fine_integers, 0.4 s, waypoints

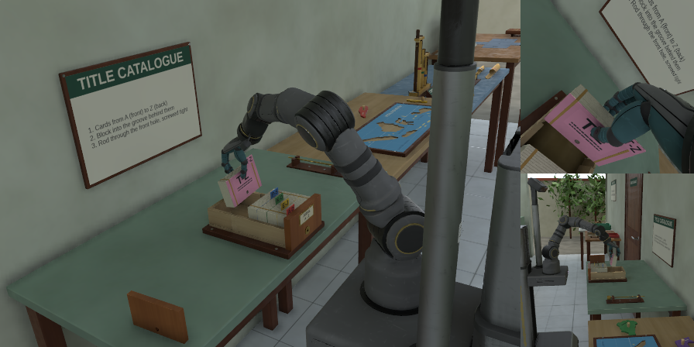R 540 -102 166, -1 -8 -100, 100 0 -1, 25, tips 13 21 104, 17 58 105, 4 58 105. Base. Camera -227 832 677, 55 -74 -39, -82 -57 -7
53993,-10238,16643,21870,21804,-1030,2474,1339,2093,10421,1748,5809,10521,379,5845,10497,0,0,0

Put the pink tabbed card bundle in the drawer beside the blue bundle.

52858,-11831,16422,22386,22108,-2196,991,1582,4697,9467,1690,4019,9934,407,4868,10145,32,38,0
